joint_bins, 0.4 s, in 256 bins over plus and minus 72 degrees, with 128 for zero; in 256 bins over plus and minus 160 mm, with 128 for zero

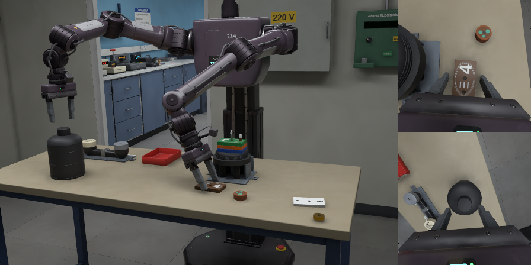R joints 114 42 -134 55 -77 30 -151, 584 -457 214, 1 0 -100, 94 -34 0, 65. L joints 86 -14 -135 44 -76 14 56, 559 88 20, 4 43 -90, 100 -8 0, 74. Torso joints 733. Base. Camera 1794 584 501, -90 -38 -23, -38 92 -3

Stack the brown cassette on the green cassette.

128 128 128 128 128 128 128 152 127 127 127 126 128 128 127 172 128 128 128 128
